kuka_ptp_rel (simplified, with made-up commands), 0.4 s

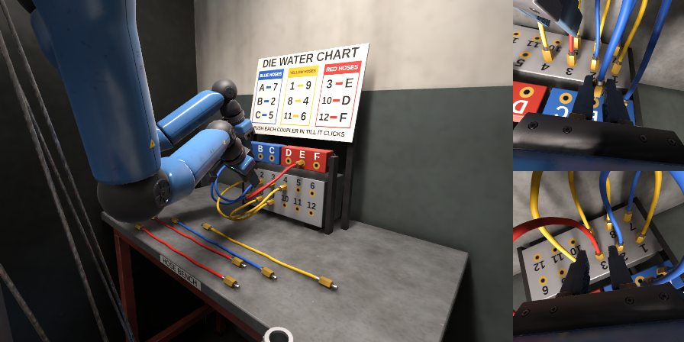R joints -36 3 103 -10 -60 33, 532 67 163, 67 30 -68, -17 95 25, 30. L joints -13 14 111 -9 -100 19, 571 140 228, 42 7 -90, -17 99 -1, 18. Torso joints 819. Base. Camera 23 -603 384, 61 76 -22, 79 -62 1

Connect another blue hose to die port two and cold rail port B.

R: PTP_REL {A1 0.03, A2 -0.85, A3 0.67, A4 0.01, A5 0.21, A6 0.01}
L: PTP_REL {A1 0.67, A2 1.43, A3 -2.58, A4 0.26, A5 0.91, A6 -0.40}
L: GRIP(0.0)
